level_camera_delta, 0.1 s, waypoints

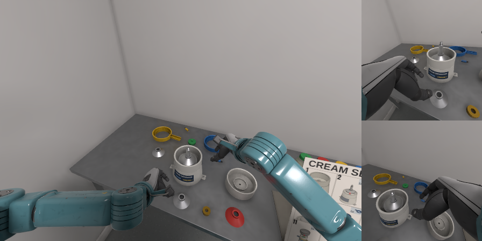R 126 398 360, -44 87 22, 45 0 89, 22, tips 15 21 124, 15 72 125, 6 44 75. L -44 495 294, 51 84 19, 36 0 -93, 26, tips 15 -18 124, 15 -75 125, 7 -44 74. Base. Head 6 35. Camera 616, 0 57 82, 100 0 0

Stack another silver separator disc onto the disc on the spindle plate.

R523517473504524507501t500500500i500500500m500501501 L515547496500502501499t500500500i500500500m500500500 B500500500 E501500
